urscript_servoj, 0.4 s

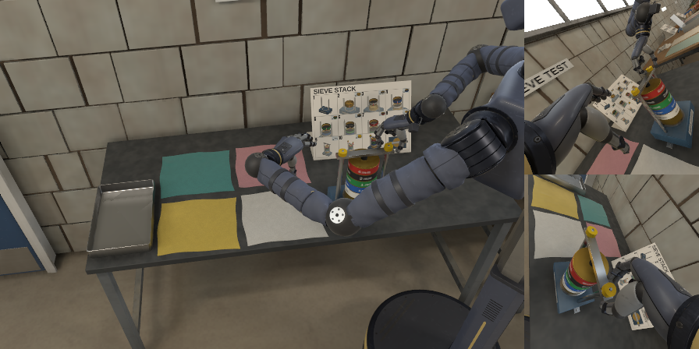R joints 59 38 -95 129 18 -85 87, 401 -72 288, 0 0 -100, 99 15 0, 47, tips 15 16 124, 24 78 126, 6 78 125, -10 40 65, -22 39 59. L joints 38 36 -29 62 117 -84 -89, 552 206 328, 2 -58 -82, -3 82 -58, 96, tips 15 12 123, 21 -106 124, 4 -106 125, -13 -107 122, -28 -104 102. Torso joints 911. Base. Camera -143 1088 1324, 51 -51 -69, -73 -69 -3
servoj([1.0226, 0.6643, -1.6613, 2.2592, 0.3181, -1.4760, 1.5254]) # right
rq_move(131) # right
set_thumb([0.015, 0.016, 0.124]) # right
set_index([0.024, 0.078, 0.126]) # right
set_middle([0.006, 0.078, 0.125]) # right
set_ring([-0.010, 0.040, 0.065]) # right
set_little([-0.022, 0.039, 0.059]) # right
servoj([0.6616, 0.6340, -0.5105, 1.0908, 2.0458, -1.4596, -1.5571]) # left
rq_move(0) # left
set_thumb([0.015, 0.012, 0.123]) # left
set_index([0.021, -0.106, 0.124]) # left
set_middle([0.004, -0.106, 0.125]) # left
set_ring([-0.013, -0.107, 0.122]) # left
set_little([-0.028, -0.104, 0.102]) # left
set_torso([0.911])
set_base([0.000, 0.000, 0.0000])

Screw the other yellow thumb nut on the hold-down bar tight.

servoj([1.1323, 0.7885, -1.7406, 2.2437, 0.4327, -1.0703, 1.1438]) # right
rq_move(132) # right
set_thumb([0.016, 0.015, 0.124]) # right
set_middle([0.007, 0.078, 0.125]) # right
set_ring([-0.010, 0.040, 0.066]) # right
set_little([-0.022, 0.040, 0.058]) # right
servoj([0.6619, 0.6334, -0.5105, 1.0888, 2.0458, -1.4604, -1.5585]) # left
